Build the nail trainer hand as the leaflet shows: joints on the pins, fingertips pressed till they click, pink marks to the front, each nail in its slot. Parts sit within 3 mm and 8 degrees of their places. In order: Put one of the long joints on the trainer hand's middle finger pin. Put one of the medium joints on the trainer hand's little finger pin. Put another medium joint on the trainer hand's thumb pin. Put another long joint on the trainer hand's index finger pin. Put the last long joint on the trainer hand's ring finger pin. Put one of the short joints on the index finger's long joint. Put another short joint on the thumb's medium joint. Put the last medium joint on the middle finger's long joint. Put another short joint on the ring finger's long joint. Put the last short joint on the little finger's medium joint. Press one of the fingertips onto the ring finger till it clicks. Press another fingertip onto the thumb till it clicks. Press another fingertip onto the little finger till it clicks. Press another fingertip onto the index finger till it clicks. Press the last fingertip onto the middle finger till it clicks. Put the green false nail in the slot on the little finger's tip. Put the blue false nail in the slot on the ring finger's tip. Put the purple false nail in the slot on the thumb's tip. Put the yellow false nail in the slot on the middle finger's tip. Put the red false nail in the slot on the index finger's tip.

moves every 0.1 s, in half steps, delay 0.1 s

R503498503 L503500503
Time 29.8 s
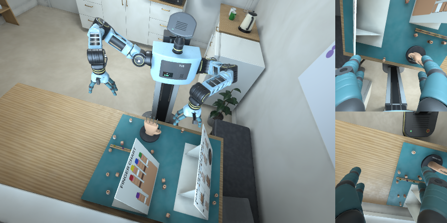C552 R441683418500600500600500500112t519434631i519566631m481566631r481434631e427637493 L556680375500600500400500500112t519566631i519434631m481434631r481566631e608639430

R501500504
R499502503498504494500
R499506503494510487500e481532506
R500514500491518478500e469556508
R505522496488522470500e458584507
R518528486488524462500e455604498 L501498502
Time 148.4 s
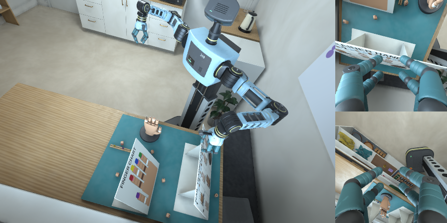C552 R479677543492598480590516540031t519476631i519524631m481523631r481476631e540653596 L581685341490599501498499600032t519524631i519476631m481476631r481524631e655645373

L593594413499478491500
L584606418498480489500
L579612421499480491500
L571618423498480492500
L567624425498482492500
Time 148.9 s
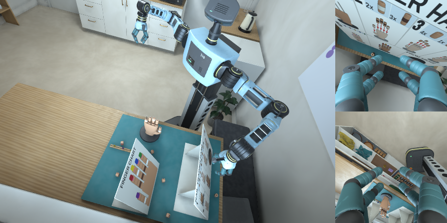C552 R479677543492598480590516540031t519476631i519524631m481523631r481476631e540653596 L600705323496600501483498598032t519524631i519476631m481476631r481524631e658646375

L565626429499484494500
L561626434497488495500
L553616441498492497500
L543602451496496498500
L531580463
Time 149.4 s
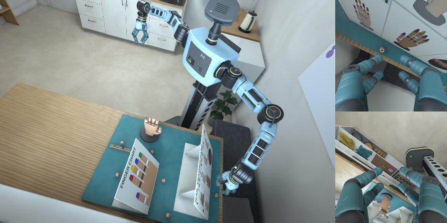C552 R479677543492598480590516540031t519476631i519524631m481523631r481476631e540653596 L613731308499600502472498596032t519524631i519476631m481476631r481524631e648647369

L521558476
L512532486
L506514494
hold
hold
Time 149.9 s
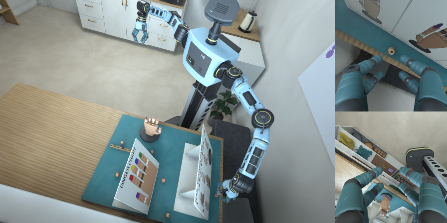C552 R479677543492598480590516540031t519476631i519524631m481523631r481476631e540653596 L617743303500600501471499596032t519524631i519476631m481476631r481524631e640650365

hold
hold
hold
L499498503
hold
hold
L499498503
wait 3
L504516502
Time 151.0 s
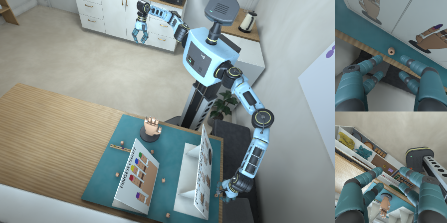C552 R479677543492598480590516540031t519476631i519524631m481523631r481476631e540653596 L617743303500600500471500596032t519524631i519476631m481476631r481524631e640650365

L505534504
L505550504
L502556503498500501500e466520490
L501552502e464520491
L501542502
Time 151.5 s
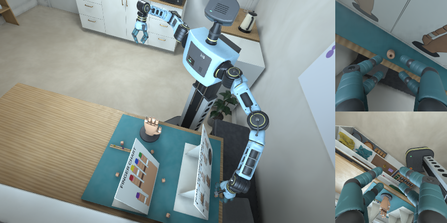C552 R479677543492598480590516540031t519476631i519524631m481523631r481476631e540653596 L617752304500600501471499596032t519524631i519476631m481476631r481524631e636653364

L503526501
hold
hold
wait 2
Lt500489500i500511500m500511500r500489500
hold
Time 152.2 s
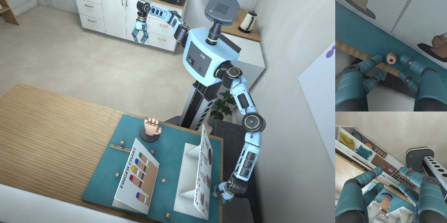C552 R479677543492598480590516540031t519476631i519524631m481523631r481476631e540653596 L618756303500600500471500596032t519524631i519476631m481476631r481524631e632655363

Lt500489500i500510500m500511500r500489500
Lt500497499i500505499m500505499r500495499
Lt500495498i500509496m500508497r500493497
Lt500494497i500512495m500508496r500492496
L499488503500498500500t500492497i500513495m500509496r500491496
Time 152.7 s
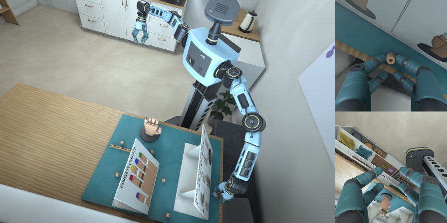C552 R479677543492598480590516540031t519476631i519524631m481523631r481476631e540653596 L618756303500600500471500596014t519515631i519485631m481488630r481512630e632655363

L500466504500494500500i500512496m500506498r500494498
L495432508500484500500r500497499
L489396513500472500500m500503499
L475370521501462502500
L464356530501452502500
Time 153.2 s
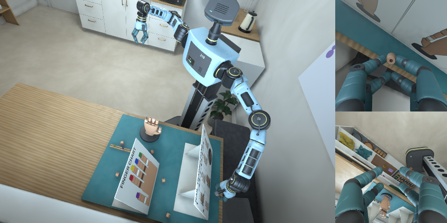C552 R479677543492598480590515540031t519476631i519524631m481523631r481476631e540653596 L616747304500600500464500593013t519515631i519485631m481494628r481507628e639650365

L452350537501448502500
L445350544500444500500
L434354550500440500500
L428360559500438500500
L419368567501438502500
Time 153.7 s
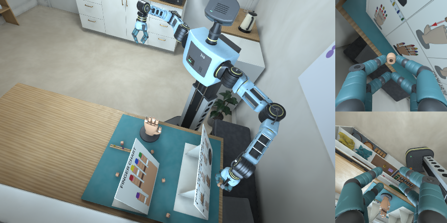C552 R479677543492598480590516540031t519476631i519524631m481523631r481476631e540653596 L606716312498600499432500574013t519515631i519485631m481494628r481507628e653647372

L413376577501436502500
L405386586501434502500
L399400597503434501500
L393416602503434501500
L388434610503434501500
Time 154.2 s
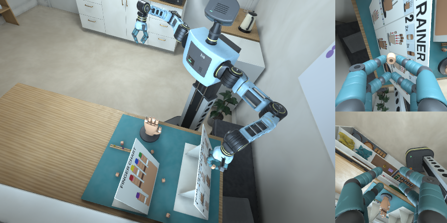C552 R479677543492598480590516540031t519476631i519524631m481523631r481476631e540653596 L588691328498600497406499535013t519515631i519485631m481494628r481507628e652645371

L383452616503432501500
L380470620503432501500
L376488620503432501500e402476465
Re499504498 L377502619504432500500e389474470
L375514615504434500500e378474474
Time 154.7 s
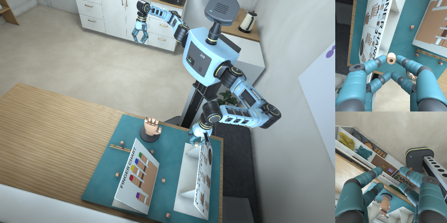C552 R479677543492598480590516540031t519476631i519524631m481523631r481476631e540653596 L563681351499600496401499486013t519515631i519485631m481494628r481507628e637641364

L376526613503434501500e371480483
L377534610503436501500e368486492
L377542607504436502500e365490503
L380548603504438502500
L381554601502440503500
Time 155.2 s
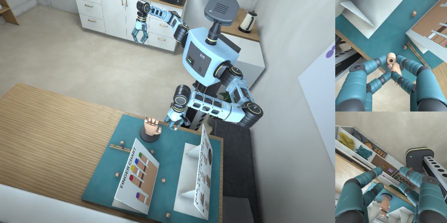C552 R479677543492598480590516540031t519476631i519524631m481523631r481476631e540654596 L536686374502600497418500442013t519515631i519485631m481494628r481507628e610637361

L381556598502442503500
L383560597503444505500
L391560590503450505500
L405556579502456503500
R504498500 L426548564502466503500
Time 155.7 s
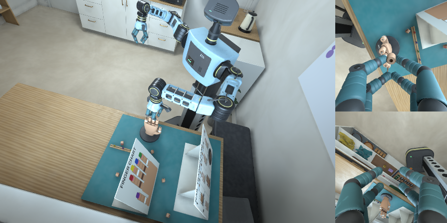C552 R479677543492598480590516540031t519476631i519524631m481523631r481476631e540654596 L511698394501600499449500414013t519515631i519485631m481494628r481507628e582639368

L447538548502474503500
L467526531502484503500
L484514516
hold
L501502502
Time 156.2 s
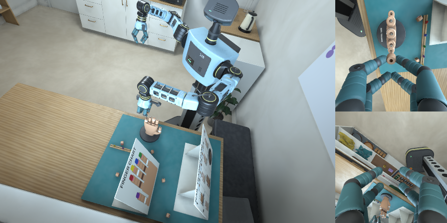C552 R479677544492598480590516540031t519476631i519524631m481523631r481476631e540654596 L499705403501600500465500406013t519515631i519485631m481494628r481507628e571643376

hold
hold
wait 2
L505500497
hold
hold
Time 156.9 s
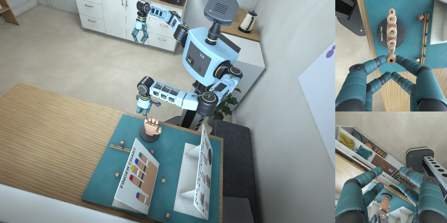C552 R479677544492598480590516540031t519476631i519524631m481523631r481476631e540654596 L499706403500600500465500406013t519515631i519485631m481494628r481507628e570643376

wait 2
L504506500
L504514500
L503520498
L503524498503500501500
L503530498
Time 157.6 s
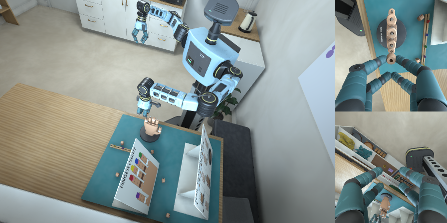C552 R479677544492598480590516540031t519476631i519524631m481523631r481476631e540654596 L499708403500600500465500406013t519515631i519485631m481494628r481507628e571644376

L504538500
L504538500
L503534501
L504522500
hold
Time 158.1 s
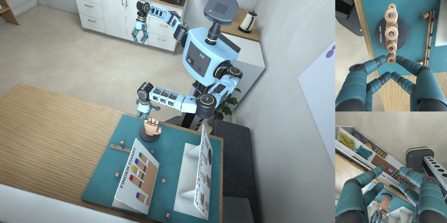C552 R479677543492598480590516540031t519476631i519524631m481523631r481476631e540654596 L499715403500600501465501406013t519515631i519486631m481494628r481507628e571648376

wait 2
Lt500495498i500509496m500502499
Lt500498500i500503499m500501500r500499500
Lt500501500i500499500m500499500r500501500
Lt500503500i500497500m500497500r500503500
Lt500505500i500495500m500495500r500505500
Lt500509500i500490500m500487502r500512502
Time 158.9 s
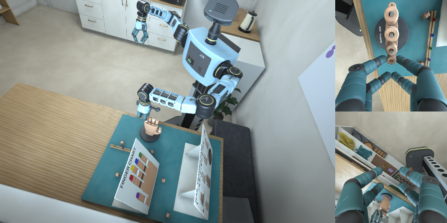C552 R479677544492598480590516540031t519476631i519524631m481523631r481476631e540654596 L499716403500600501465501406016t518517631i519484631m481493628r481508628e571648376

Lt500506500i500493500m500487502r500513502
Lm500489502r500511502
Lm500493501
Lr500504501
L502496499m500497501
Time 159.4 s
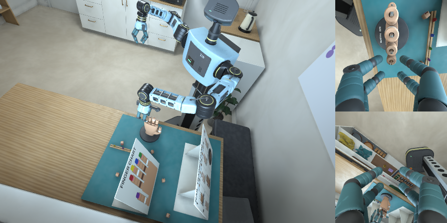C552 R479677543492598480590516540031t519476631i519524631m481523631r481476631e540654596 L500716403500600501465501406031t518524631i519476631m481479630r481522630e571648376

L503478501
L503454498
L506432483501508502500
L511422463501518502500
L512434435502530503500
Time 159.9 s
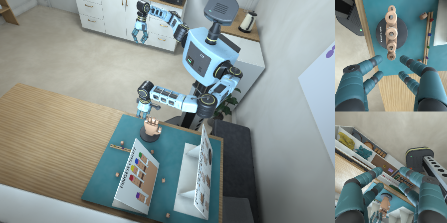C552 R479677544492598480590516540031t519476631i519524631m481523631r481476631e540654596 L499710403500600501464501407032t518524631i519476631m481476631r481523631e571646375

L516458414502538503500
L524502400502546503500
L532544397502552503500
L542586406501558502500
L549610418498562501500
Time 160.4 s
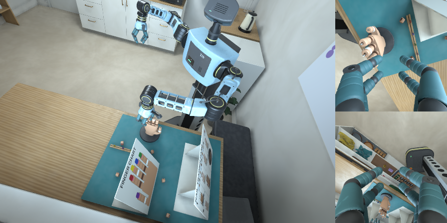C552 R479677543492598480590516540031t519476631i519524631m481523631r481476631e540654596 L503705386498600504440502420032t518524631i519476631m481476631r481524631e579644370

L553626432496564500500
L553632443493560500500
L546624456493552500500
L539610468493540500500
L527586479496526500500
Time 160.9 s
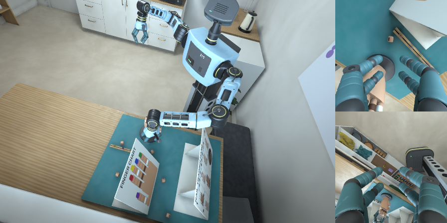C552 R479677543492598480590516540031t519476631i519524631m481523631r481476631e540654596 L513730371500600502411501454032t518524631i519476631m481476631r481524631e587654367

L516562488
L509534495498504501500
hold
L503504501
hold
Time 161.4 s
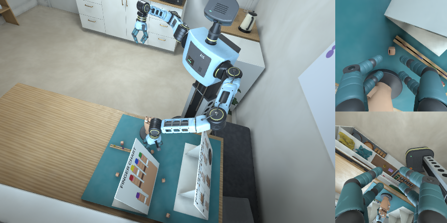C552 R479677543492598480590516540031t519476631i519524631m481523631r481476631e540654596 L516743368500600500407500464032t518524631i519476631m481476631r481524631e587659367

hold
hold
L502514499
L500532500500498500500
L500548500
L500554500
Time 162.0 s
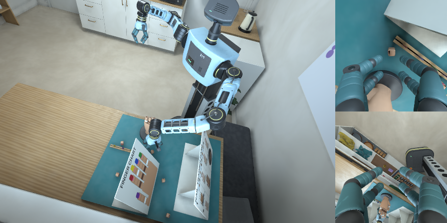C552 R479677543492598480590516540031t519476631i519524631m481523631r481476631e540654596 L516745368500600500407500463032t518524631i519476631m481476631r481524631e587661368

L503550501
L503540501
L503524501
hold
hold
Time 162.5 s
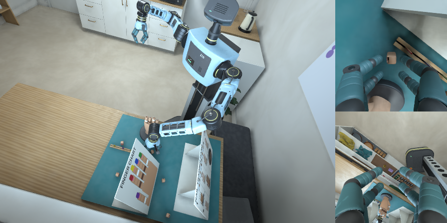C552 R479677543492598480590516540031t519476631i519524631m481523631r481476631e540654596 L516755368500600500407501463032t518524631i519476631m481476631r481524631e584665371

hold
Lt500495500i500505500m500506500r500496500
hold
Li500505500
Lt500495500i500505500m500506500r500496500
Lt500495500i500505500m500506500r500496500
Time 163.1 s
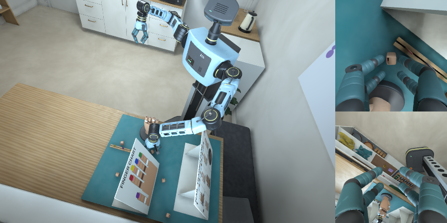C552 R479677543492598480590516540031t519476631i519524631m481523631r481476631e540654596 L516755368500600500407500463023t518519631i519480631m481481631r481520631e584666371

Li500505500m500506500r500496500
Lt500495500i500505500m500506500r500496500
Lt500501500i500500499m500506500r500496501
Lt500501500m500506500r500496501
Lm500506500r500496501
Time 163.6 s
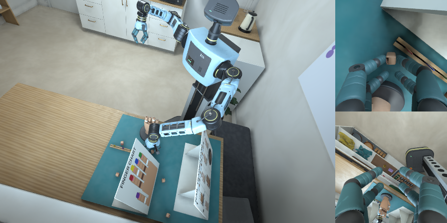C552 R479677543492598480590516540031t519476631i519524631m481523631r481476631e540654596 L516755368500600500407500463015t518515632i519484632m481489631r481515631e584666371

Lm500505500r500494500
Li500499501r500494500
Lr500494500
Lt500498499i500501500m500502499r500498499
Lt500487495i500518493m500519490r500482490
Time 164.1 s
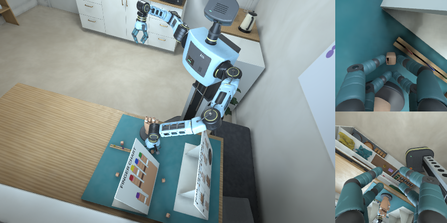C552 R479677543492598480590516540031t519476631i519524631m481523631r481476631e540654596 L516755368500600500407500463018t518517631i519482631m481494632r481509632e584666371

Lt500495500i500505500m500502499r500496499
Lt500496499i500508498m500509496r500490496
Lt500486493i500524488m500524485r500475485
Lt500475485i500538474m500537470r500462471
Lt500473484i500541471m500539466r500461467
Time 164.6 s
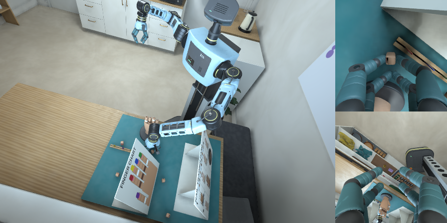C552 R479677543492598480590516540031t519476631i519524631m481523631r481476631e540654596 L516755368500600500407500463013t518514631i519485631m481496631r481507631e584666371

L502496499r500461467
L503480501
L501454502498498501500t500475485
L496420505500490500500
L491392508501480497500
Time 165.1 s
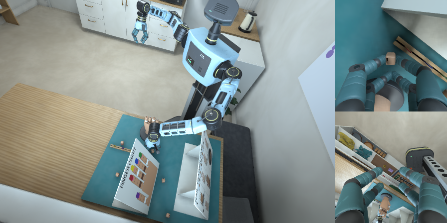C552 R479677543492598480590516540031t519476631i519524631m481523631r481476631e540654596 L515752368500600500407500463011t518512630i519485631m481497631r481506631e585664370

L479370515503466494500
L471360522503452494500
L463356531503442494500e471442506
L460356542504438495500e468438509
L460362554503436498500
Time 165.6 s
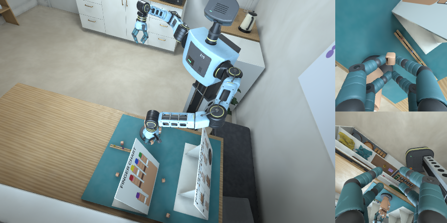C552 R479677543492598480590516540031t519476631i519524631m481523631r481476631e540654596 L511727372502600501420502440011t518512629i519485631m481497631r481506631e584654368

L464370568500436500500
L473392581497440502500
L487420591497448502500
L499458596497460502500
L507488591497470502500
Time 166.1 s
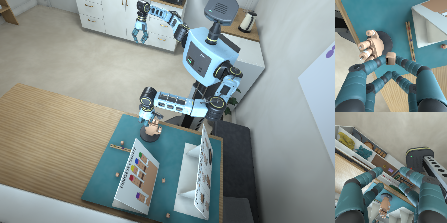C552 R479677543492598480590516540031t519476631i519524631m481523631r481476631e540654596 L503702386501600501453501412011t518512629i519485631m481497631r481506631e578643370

L511510575498482501500
L511518554
L508514530
hold
hold
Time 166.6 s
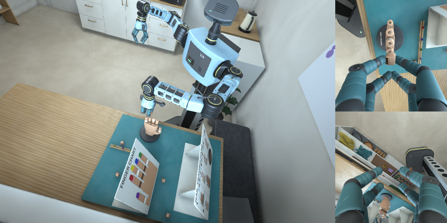C552 R479677544492598480590516540031t519476631i519524631m481523631r481476631e540654596 L504702401500600499466499406011t518512629i519485631m481497631r481506631e575642372

Lt500476486i500541470
hold
hold
L503502498503500498500
L502506496509500495500
L502512496511500496500
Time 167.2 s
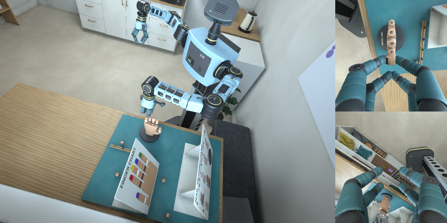C552 R479677544492598480590516540031t519476631i519524631m481523631r481476631e540654596 L505703401501600501466501406011t518512629i519485631m481497631r481506631e575643372

L502516496510500497500
L502518496
L503518498
L503514501
hold
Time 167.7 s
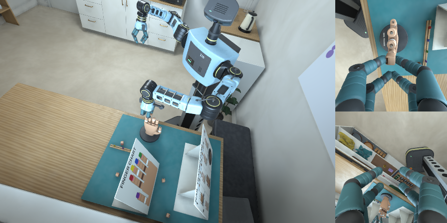C552 R479677543492598480590516540031t519476631i519524631m481523631r481476631e540654596 L504706401503600506466506406011t518512629i519485631m481497631r481506631e575645372

hold
hold
L502508499
L502514499502498499500
L502518499
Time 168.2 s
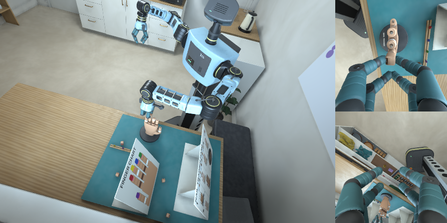C552 R479677544492598480590516540031t519476631i519524631m481523631r481476631e540654596 L504707401503600506466506406011t518512629i519485631m481497631r481506631e575645373

L504520500
L504522500
L504524500
hold
Lt500476488
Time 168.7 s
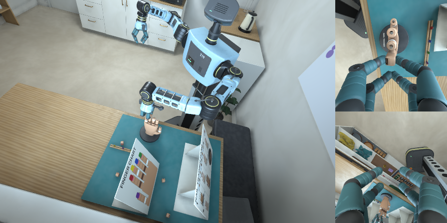C552 R479677544492598480590516540031t519476631i519524631m481523631r481476631e540654596 L504709401504600506466507406011t518512629i519486630m481497631r481506631e574646373

L502510499t500475486i500539472
L502506499
L502502499
L504500500
hold
